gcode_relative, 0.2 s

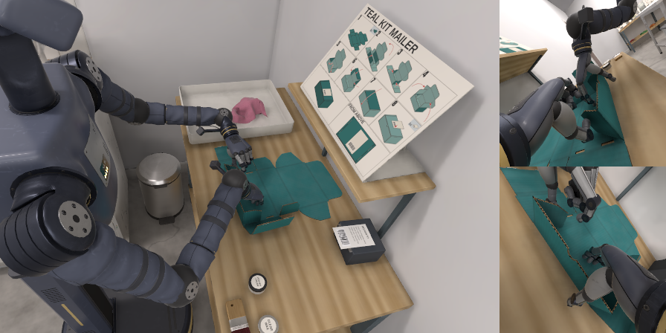R 483 63 24, -16 -3 -99, 86 49 -15, 89, tips 15 -6 124, 21 100 125, 4 96 124, -12 100 122, -28 99 105. L 502 176 66, 12 -56 -82, -13 81 -57, 31, tips 16 -14 107, 16 -77 108, 6 -43 74, -10 -40 66, -21 -39 60. Base. Camera 258 -550 920, 24 64 -73, 96 -27 9

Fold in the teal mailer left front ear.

T1 G91 G1 X0.0 Y0.0 Z0.0 A0.0 B0.0 C0.0 S96.0
T2 G91 G1 X-10.4 Y-18.2 Z0.7 A0.0 B0.0 C0.0 S29.6
